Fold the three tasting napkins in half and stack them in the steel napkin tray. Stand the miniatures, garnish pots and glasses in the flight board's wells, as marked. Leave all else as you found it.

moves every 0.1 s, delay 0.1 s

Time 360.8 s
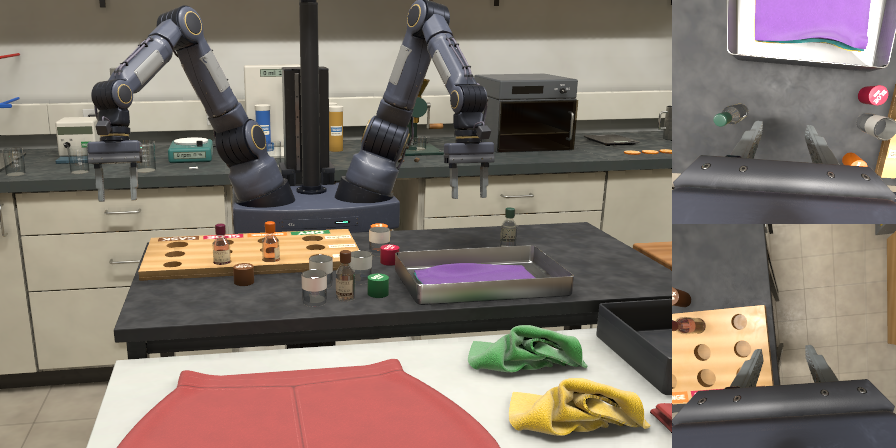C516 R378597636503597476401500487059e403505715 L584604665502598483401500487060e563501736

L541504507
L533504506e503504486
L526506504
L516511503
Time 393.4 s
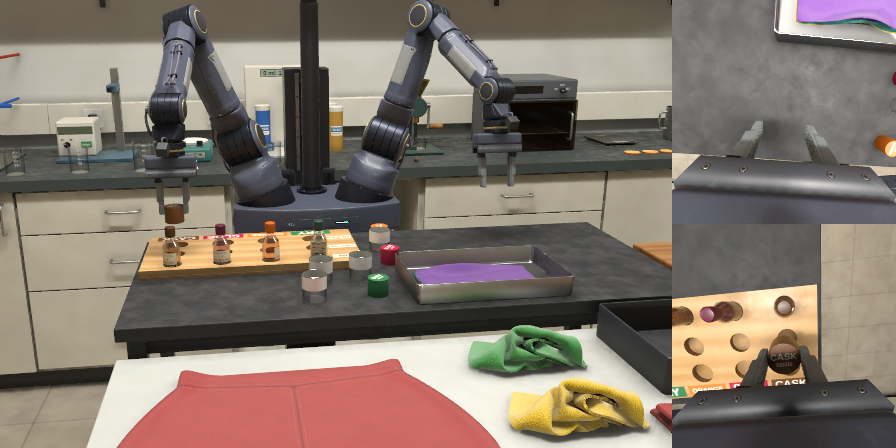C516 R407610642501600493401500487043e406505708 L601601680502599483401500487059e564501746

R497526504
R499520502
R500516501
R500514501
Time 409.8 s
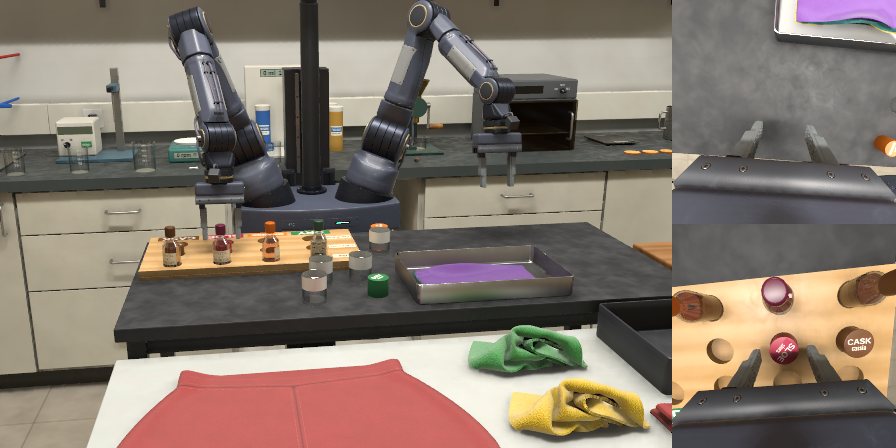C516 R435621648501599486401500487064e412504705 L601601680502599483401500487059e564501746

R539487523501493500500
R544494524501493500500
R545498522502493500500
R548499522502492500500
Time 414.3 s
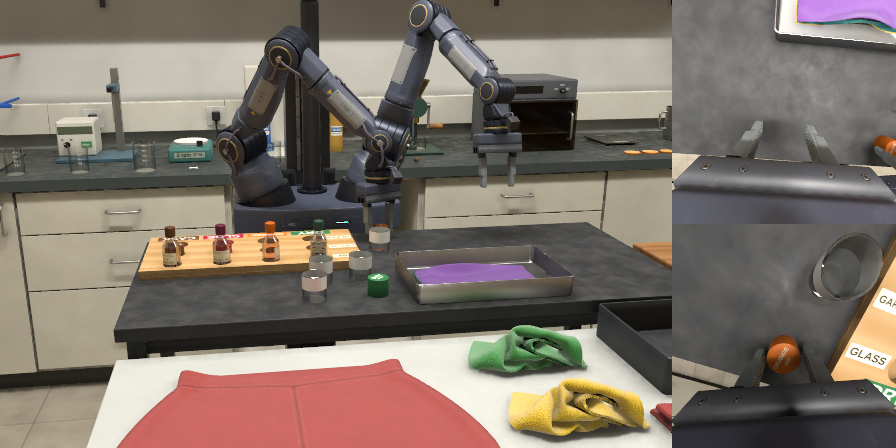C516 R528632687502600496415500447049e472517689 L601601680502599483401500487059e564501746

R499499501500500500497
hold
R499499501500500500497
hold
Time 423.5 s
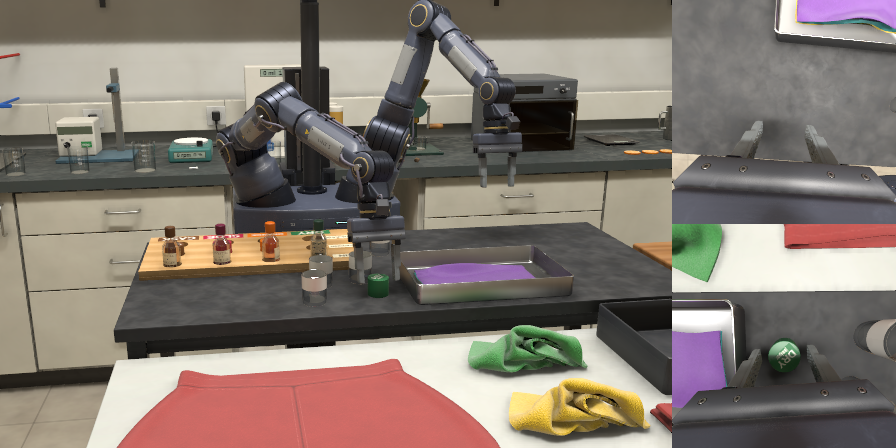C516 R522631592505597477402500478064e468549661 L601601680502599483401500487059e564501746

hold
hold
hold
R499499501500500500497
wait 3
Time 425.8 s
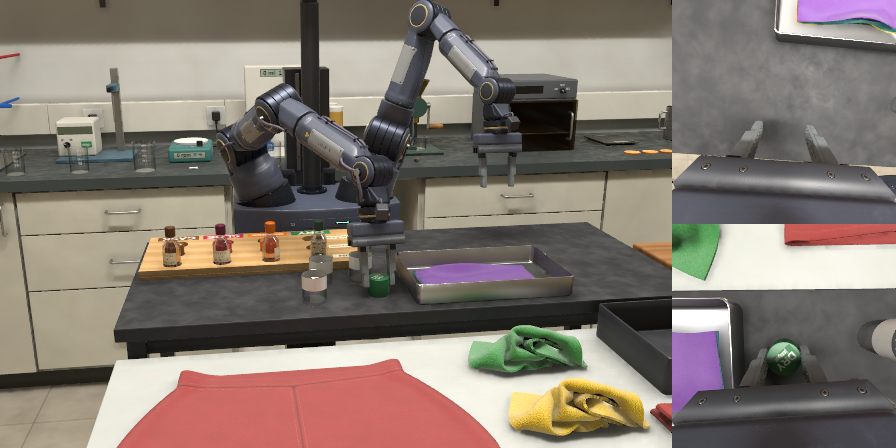C516 R522632592505597476402500479043e468549660 L601601680502599483401500487059e564501746

hold
hold
R499492501e497500499
R499484501
R498477501
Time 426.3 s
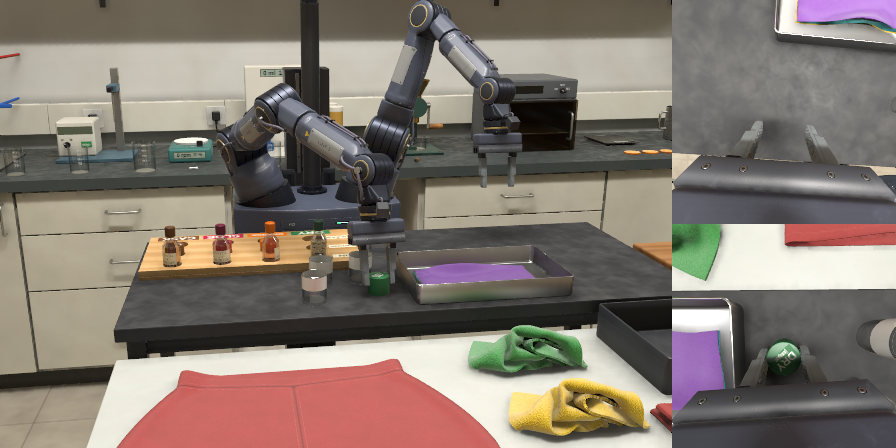C516 R522630593505597477402500478043e468549660 L601601680502599483401500487059e564501746

R499473502
R498472505
R497472509
R495471518
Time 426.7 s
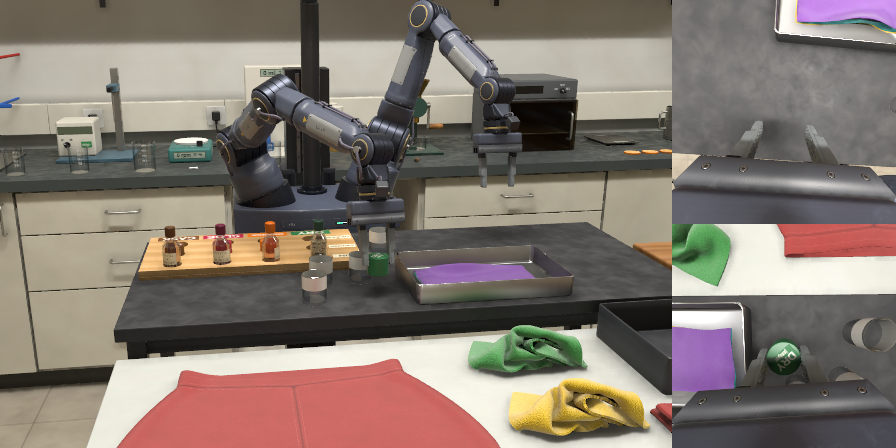C516 R522618594505597476402500479043e466542663 L601601680502599483401500487059e564501746

R492473528
R490482535
R490491539
R490497544
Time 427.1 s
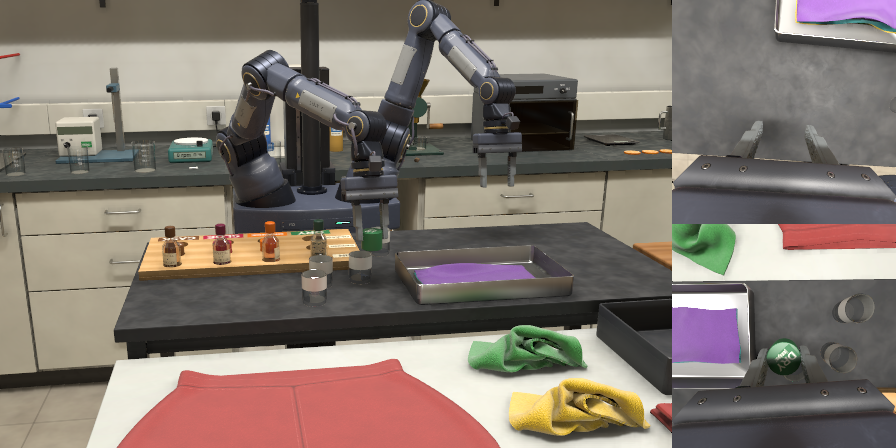C516 R519610608505597476402500478043e459528670 L601601680502599483401500487059e564501746

R489498549
R489498550
R488499550e486477521
R488499549e486480520
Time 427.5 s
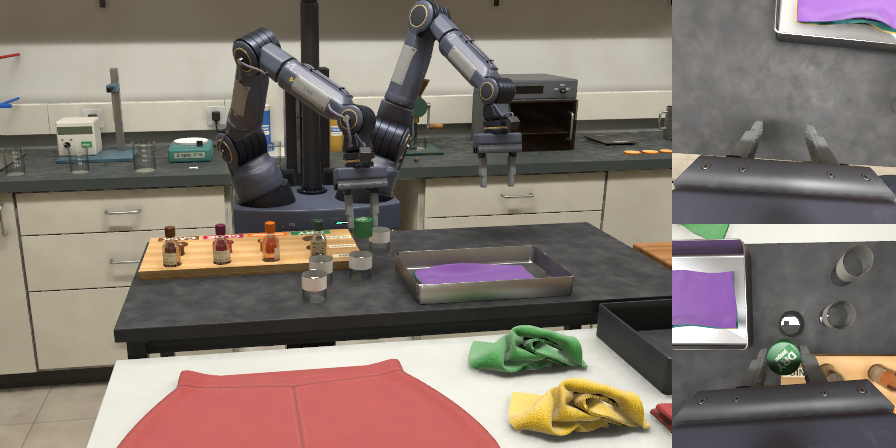C516 R514610629505597476402500479043e453516681 L601601680502599483401500487059e564501746

R487499545
R484501537
R480504531
R471508528
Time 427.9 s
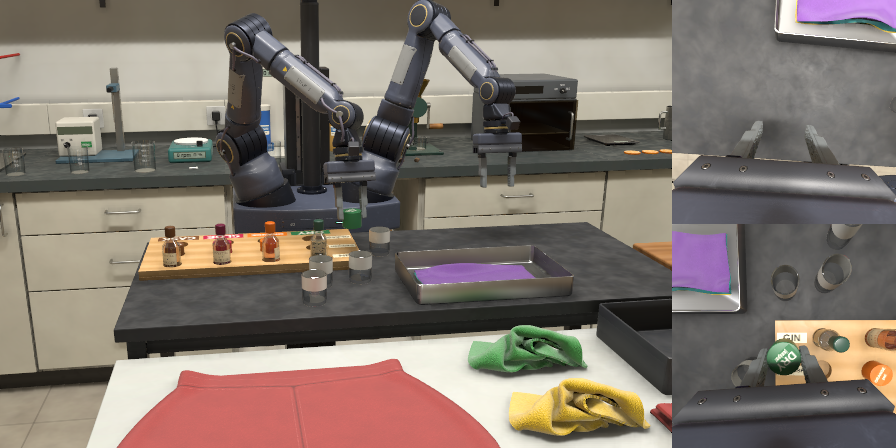C516 R508611645505597476402500479043e447509689 L601601680502599483401500487059e564501746

R465511524
R464514519
R468515514
R477515507
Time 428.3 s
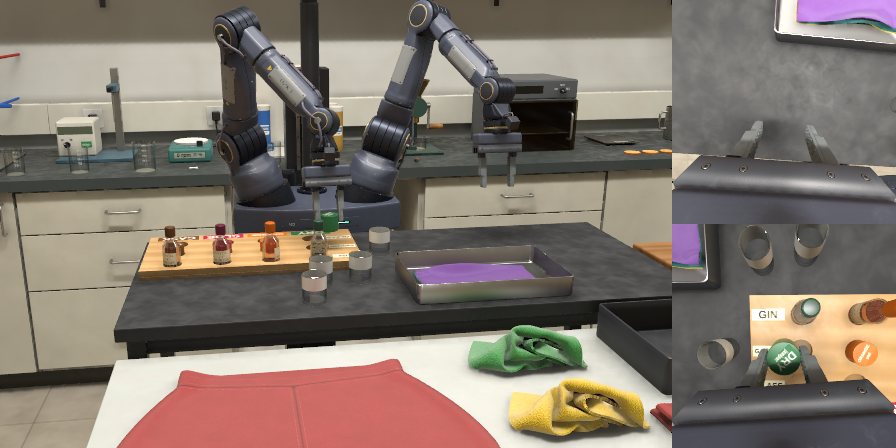C516 R495616653506597476402500478043e442506693 L601601680502599483401500487059e564501746

R486514503
R491514501
R493513500
R494511500
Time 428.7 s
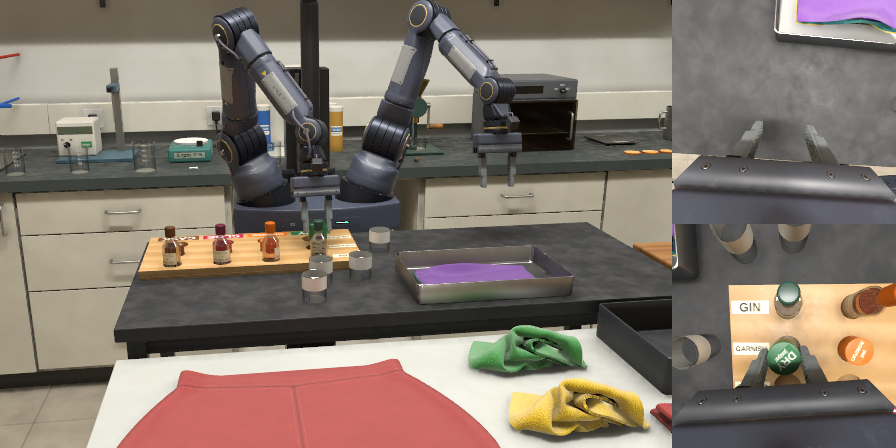C516 R489622654505597476402500479043e441506693 L601601680502599483401500487059e564501746

R496508500
hold
hold
hold
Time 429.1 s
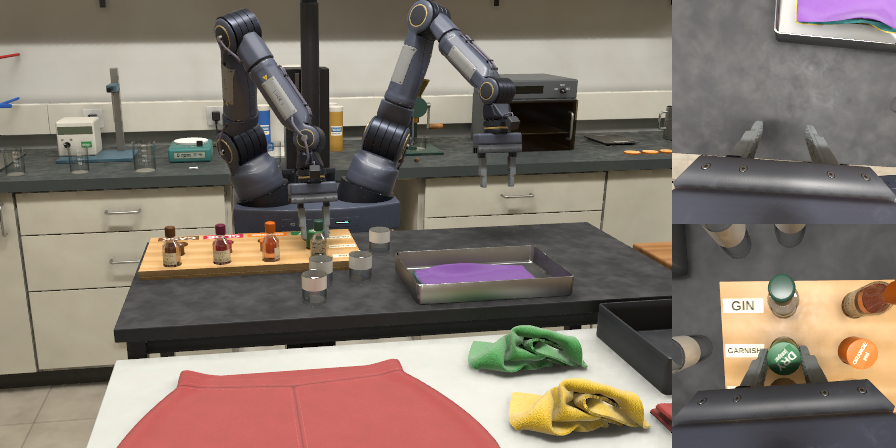C516 R488625654505597477402500479043e442507691 L601601680502599483401500487059e564501746

R499500501
R500502500
R500503500
R500504500
R499505501
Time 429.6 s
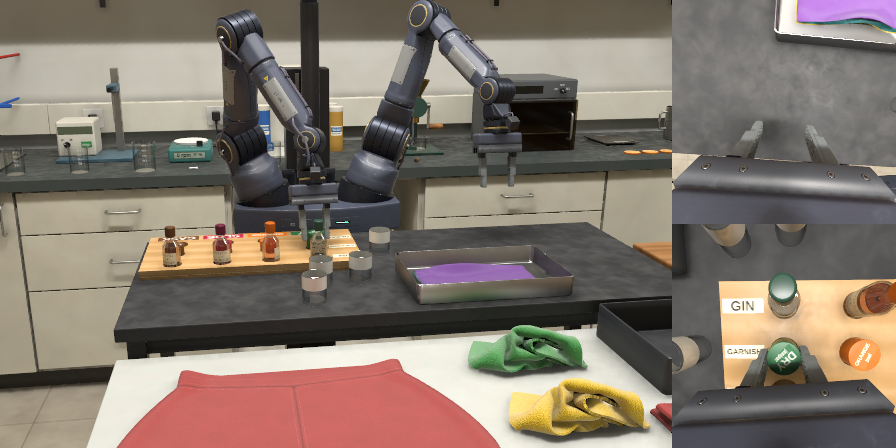C516 R489627653505597477402500479043e444507690 L601601680502599483401500487059e564501746

R499505501
R499505501
R499504501
R499503501
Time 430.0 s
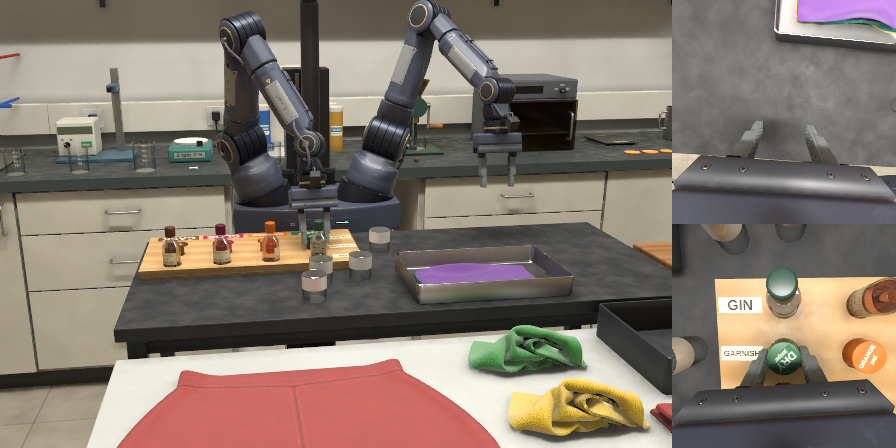C516 R488629653505597477402500479043e446508689 L601601680502599483401500487059e564501746

R499502501
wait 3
R499499501500500500521
hold
hold
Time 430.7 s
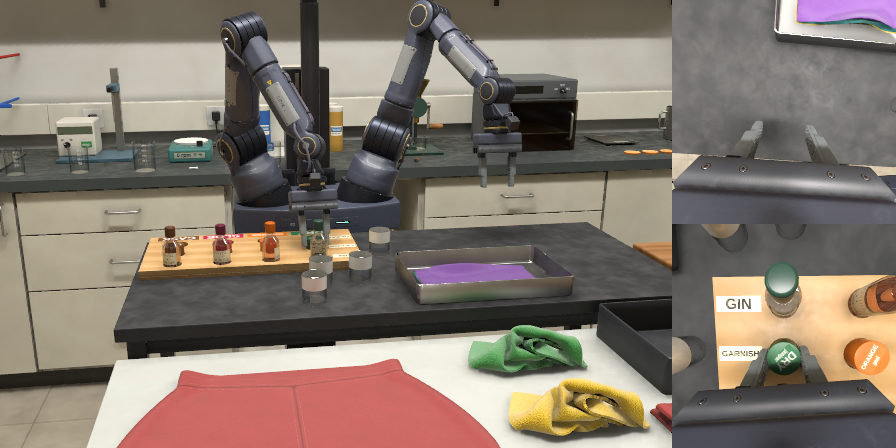C516 R488630654505597477402500478043e446508689 L601601680502599483401500487059e564501746

hold
hold
hold
hold
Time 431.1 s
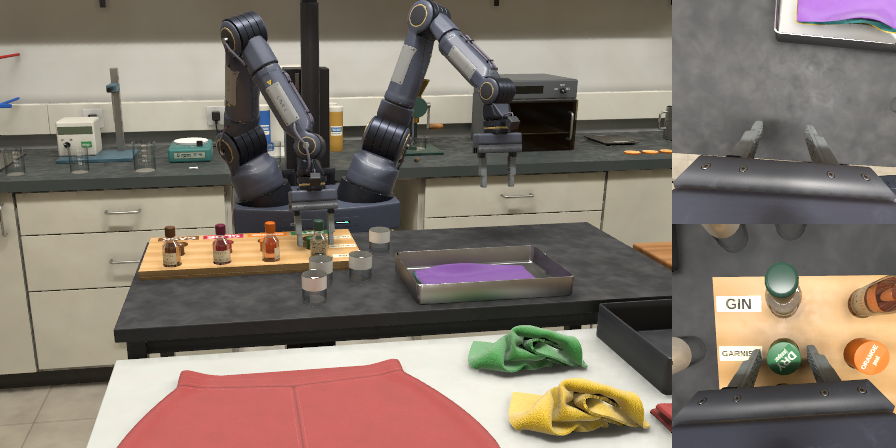C516 R488630654505597477402500478064e446508689 L601601680502599483401500487059e564501746

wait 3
R499494501
R499487502
R499482503
R500480504500500500504
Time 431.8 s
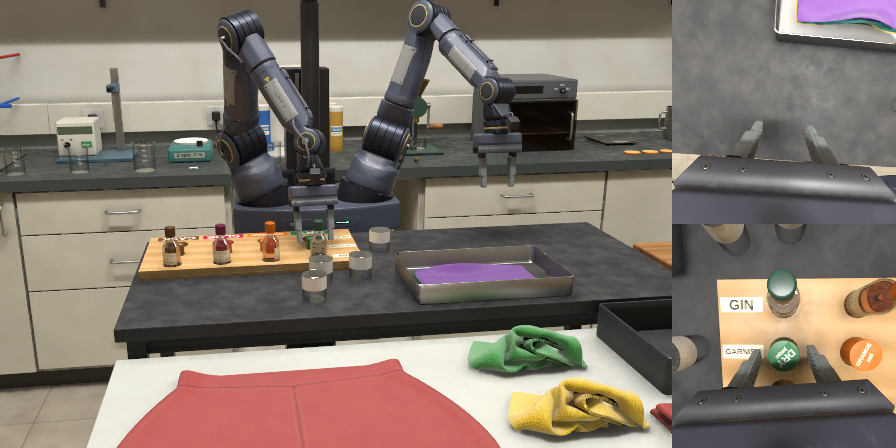C516 R488625654505597476402500478064e443507691 L601601680502599483401500487059e564501746

R508477505
R518476507501499500506
R529479508503498501500
R536485507503498501500
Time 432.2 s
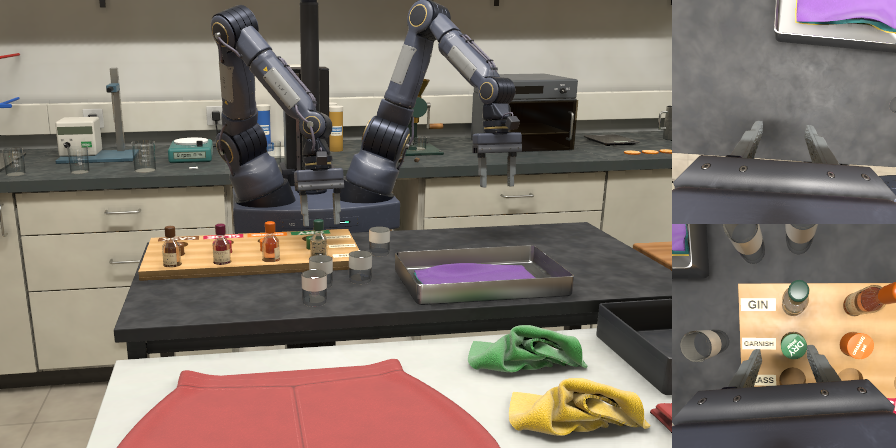C516 R496616656505598478403500477070e441505694 L601601680502599483401500487059e564501746

R541493506503499501500
R544497505504498501500
R544499503504498501500e528514484
R541499502504498500500
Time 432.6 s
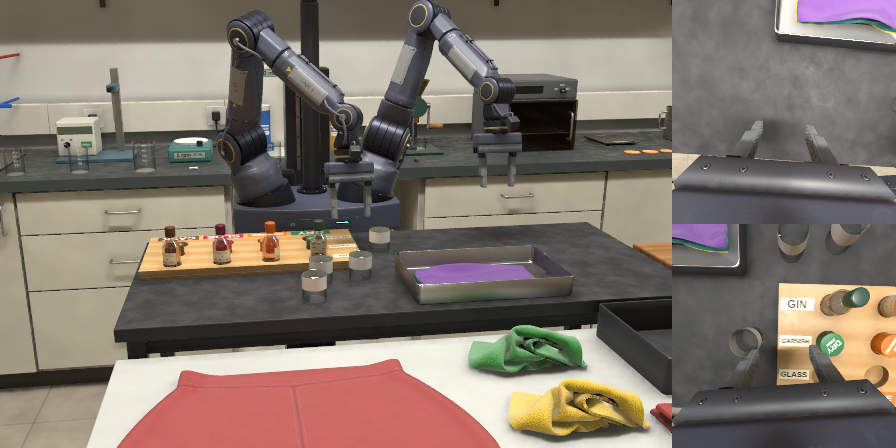C516 R515614658503599484403499475070e453510689 L601601680502599483401500487059e564501746

R532500502
R523503502501499500500
R515511502
R509519501
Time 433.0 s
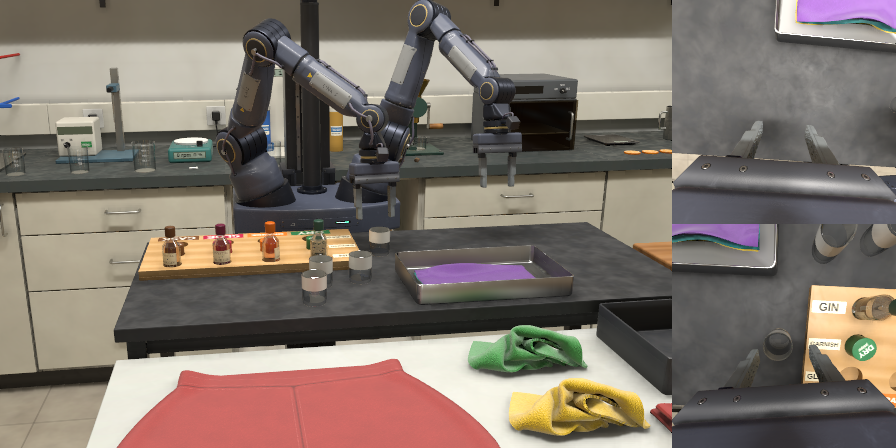C516 R526616659503599487404499473070e462514686 L601601680502598483401500487059e564501746

R503520500
R500519501
R499516501
R499515501
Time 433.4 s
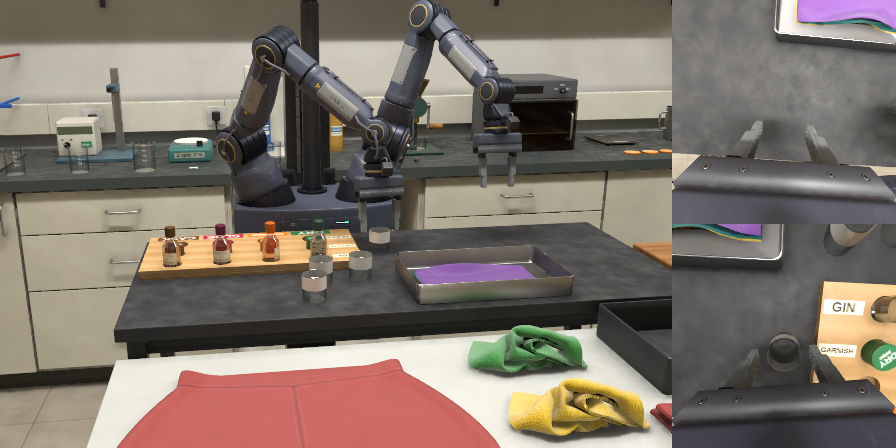C516 R527624659503599487404500473070e465517685 L601601680502599483401500487059e564501746

R499511500
R499507501
R499503501
hold
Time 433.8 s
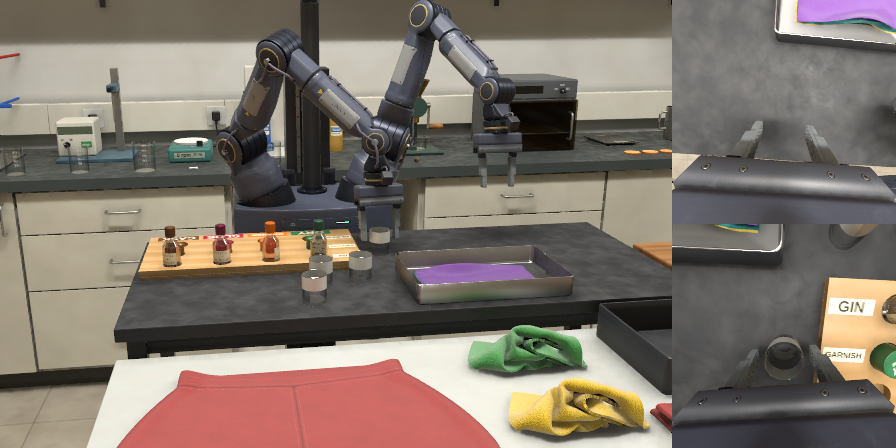C516 R527628659503599487404500473070e468519683 L601601680502599483401500487059e564501746

hold
hold
R498499500500500499497
hold
R499499501500500500500
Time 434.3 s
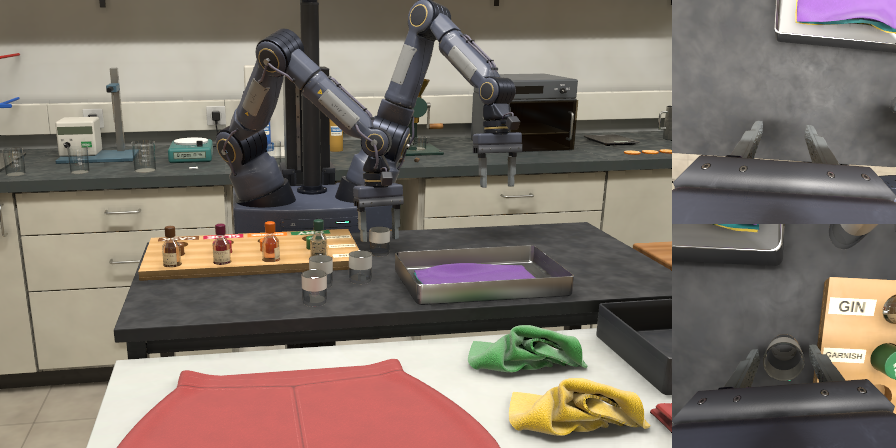C516 R527628658504599487404500473070e468519683 L601601680502599483401500487059e564501746

R499499501
R499499501500500500497
hold
R499499501500500500497
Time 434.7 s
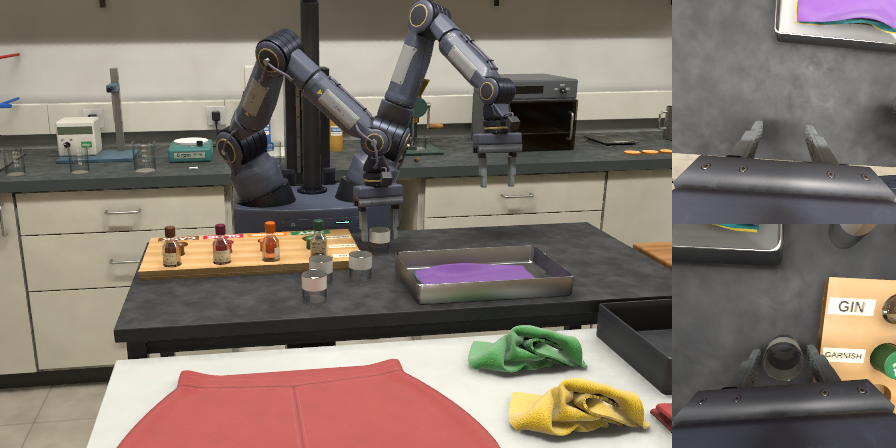C516 R527628659504599487404500473064e467519683 L601601680502599483401500487059e564501746

hold
R499500501500500500497
hold
R499499500500500500497
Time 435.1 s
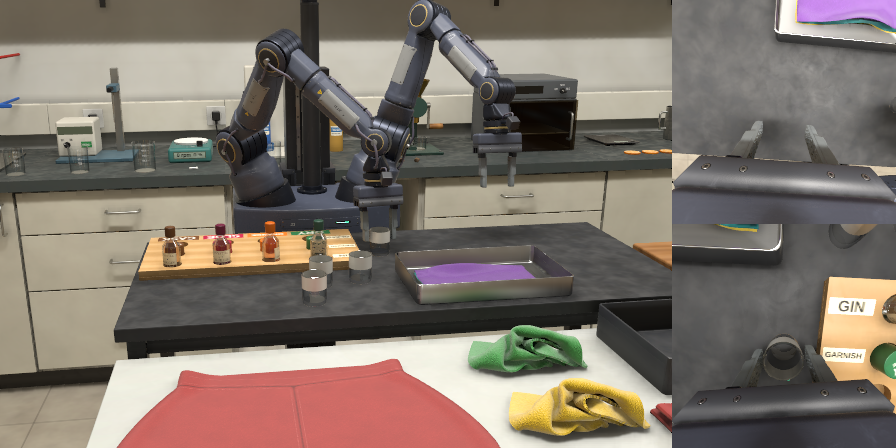C516 R527628659504599487404500473058e468519683 L601601680502599483401500487059e564501746

hold
R499499501500500500497
hold
R499500501499500500497
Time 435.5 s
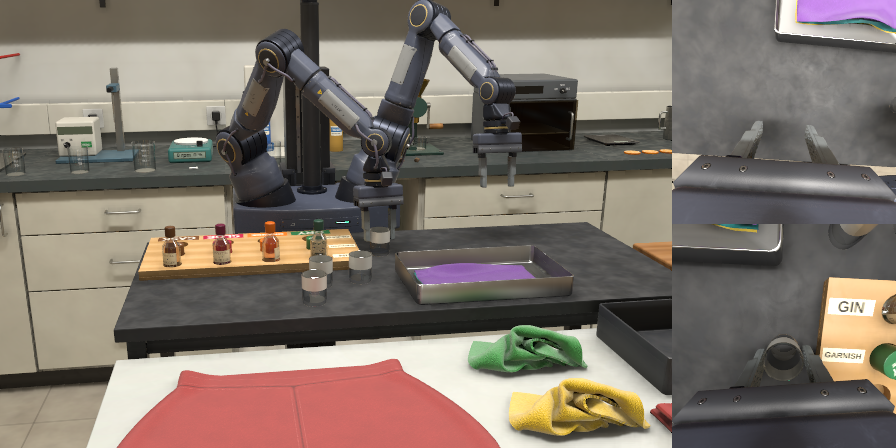C516 R527628659503599487404500473052e468519683 L601601680502599483401500487059e564501746

hold
R499499501500500500497
hold
hold
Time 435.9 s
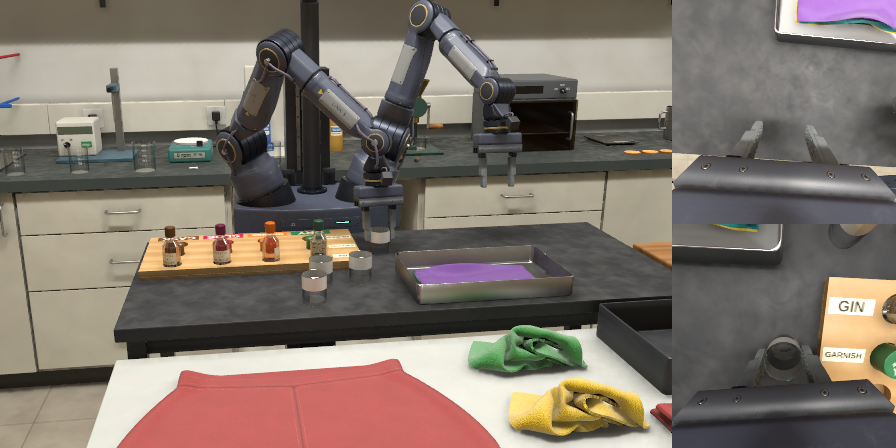C516 R527628659503599487404500473048e468519683 L601601680502599483401500487059e564501746

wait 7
R499493501
R499486501
R499480501
R497479502
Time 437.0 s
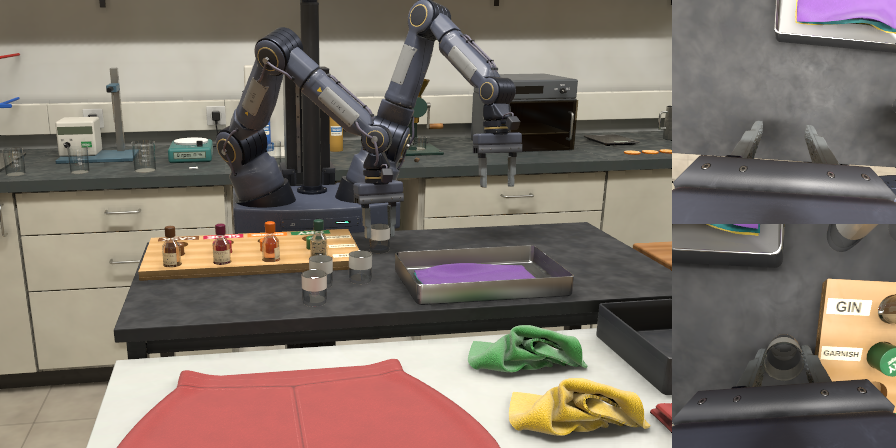C516 R527624659503599487404500473048e466517685 L601601680502599483401500487059e564501746

R491478506
R483481510
R474484513
R467489515
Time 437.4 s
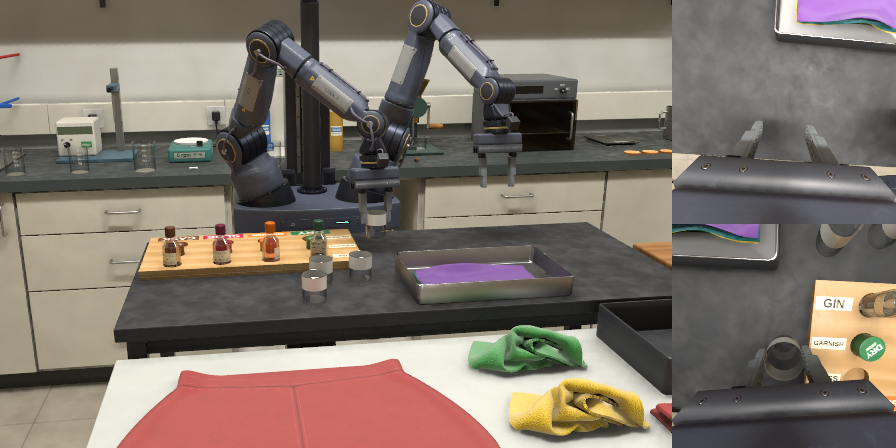C516 R522616661504599486404500473048e458511689 L601601680502599483401500487059e564501746

R462494516
R460498515
R457500514
R457501512
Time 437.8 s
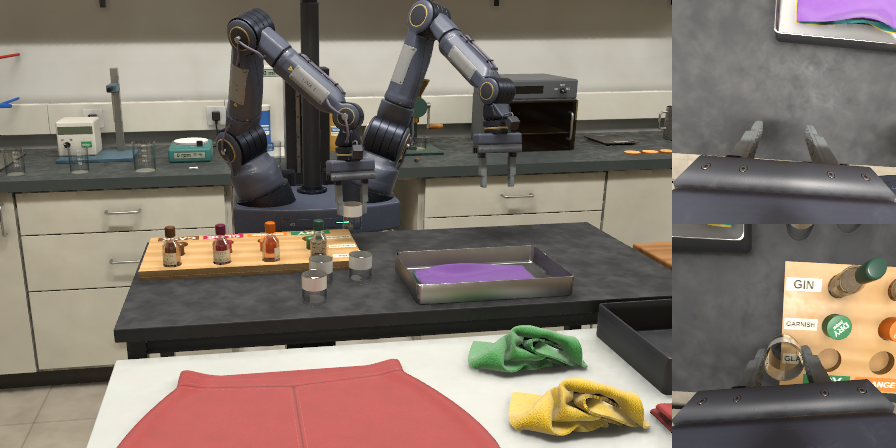C516 R506614668504599486404500473048e445505695 L601601680502599483401500487059e564501746

R461501510
R467501508
R476503505500500500500
R484506503
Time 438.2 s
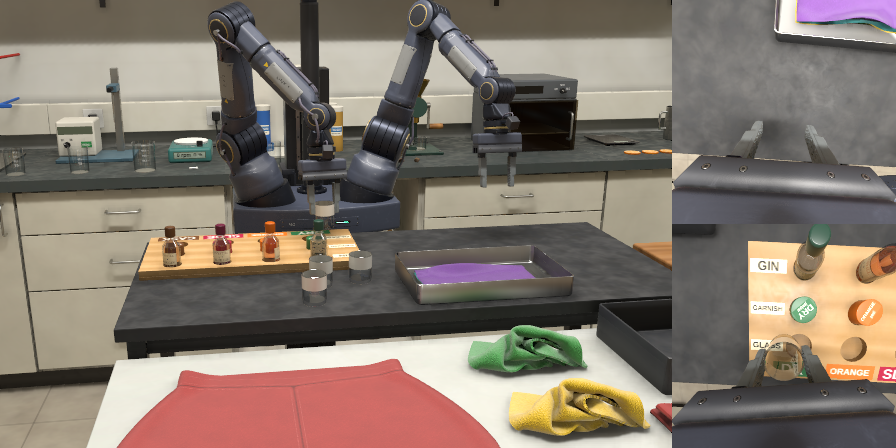C516 R491615671504599486404500473048e435503700 L601601680502599483401500487059e564501746

R489509501e496502496
R492511501
R494510501
R496508501
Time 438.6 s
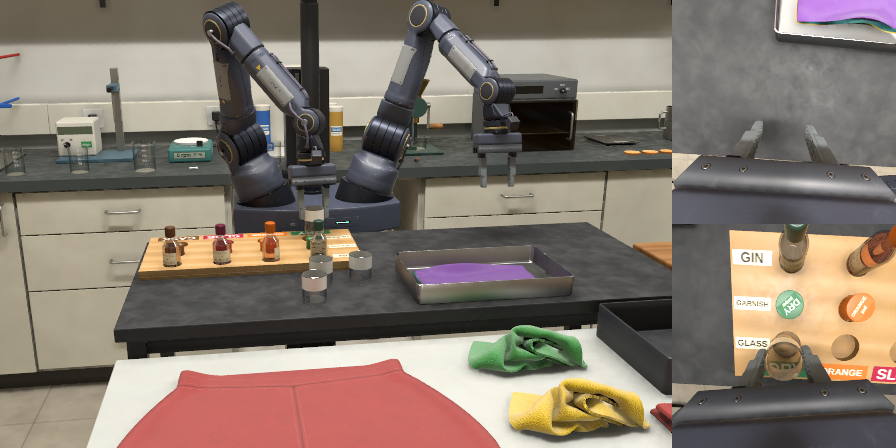C516 R487619671504599487404500473048e435503698 L601601680502599483401500487059e564501746

R497504501
hold
hold
hold
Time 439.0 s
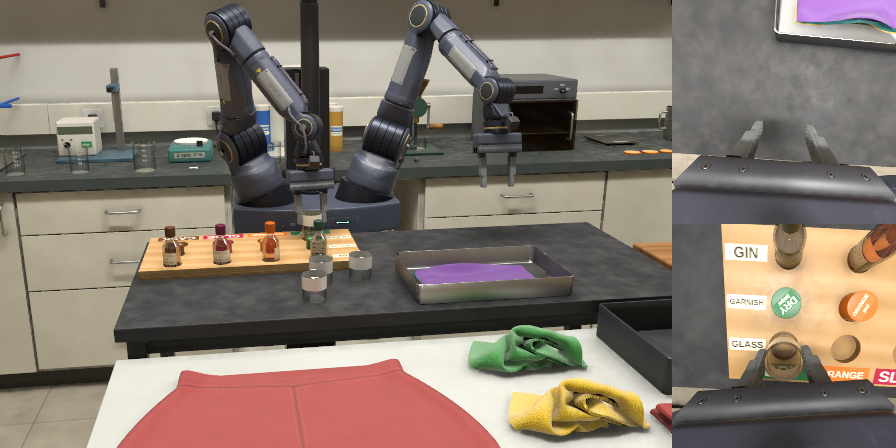C516 R486621671504599487404500473048e436504697 L601601680502599483401500487059e564501746

R500500501
R500501501
R500503501
R500504501
R499505501
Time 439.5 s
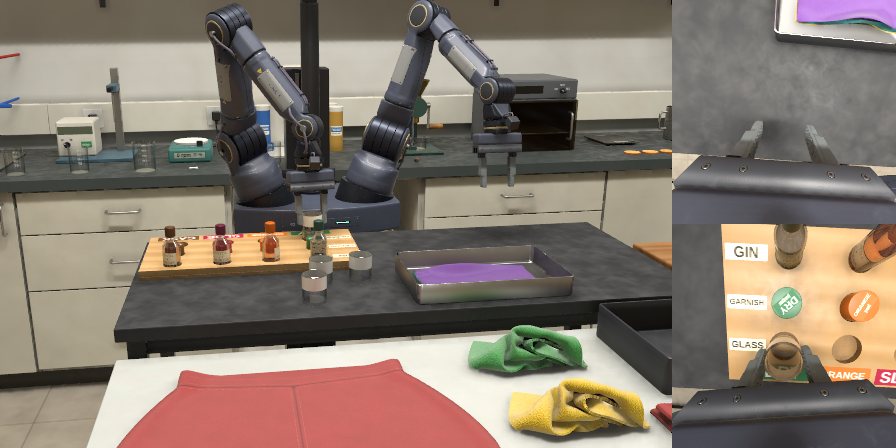C516 R486622672504599487404500473048e437504696 L601601680502599483401500487059e564501746

R499505501
R499505501
R499505501
R499504501
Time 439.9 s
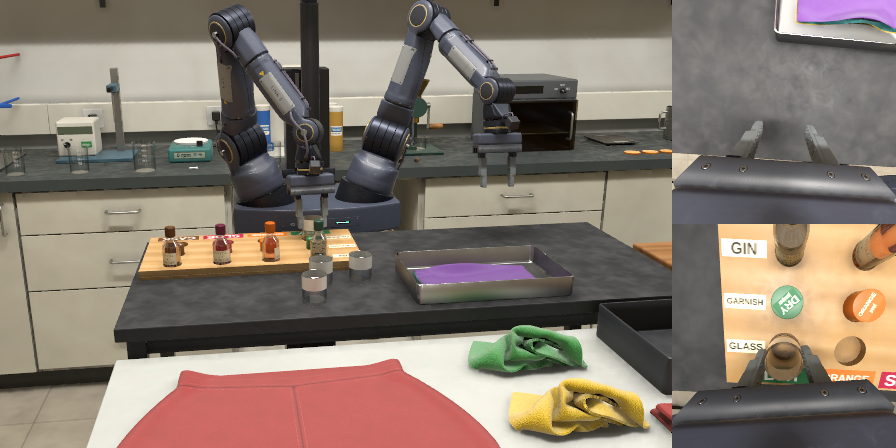C516 R486625672504599487404500473048e439505695 L601601680502599483401500487059e564501746

hold
hold
hold
R499500501500500500522
hold
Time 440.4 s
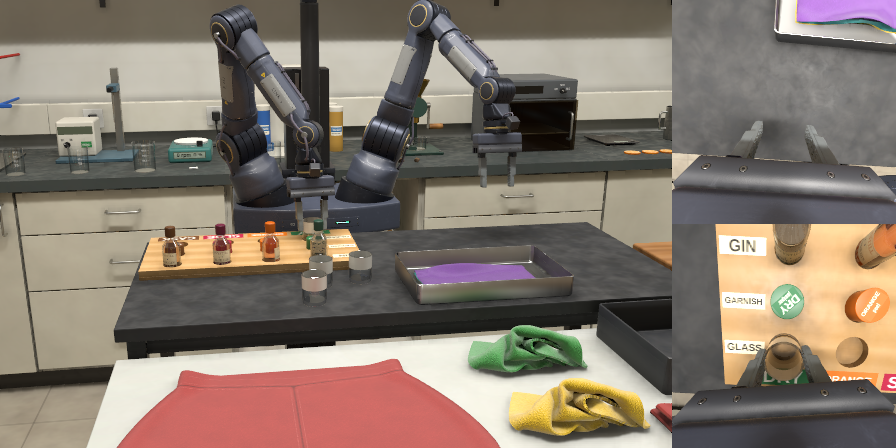C516 R486626672504599487404500473048e439505695 L601601680502599483401500487059e564501746

hold
hold
hold
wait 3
R499493500
